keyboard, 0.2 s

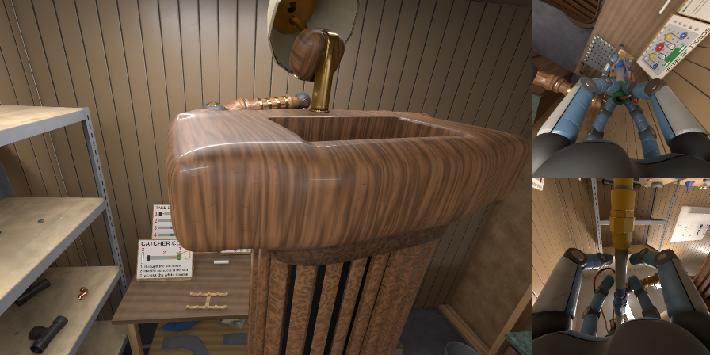R 175 656 1169, -93 -1 -37, 27 -69 -67, 47, tips 0 -33 179, 34 0 179, 0 33 179, -34 0 179. L 167 396 1167, 1 100 0, -100 1 9, 21, tips 0 16 178, 19 3 177, -2 -24 179, -20 -2 177. Base. Camera 1127, 2 39 92, 100 -5 0

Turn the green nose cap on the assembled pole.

L> f5 x15
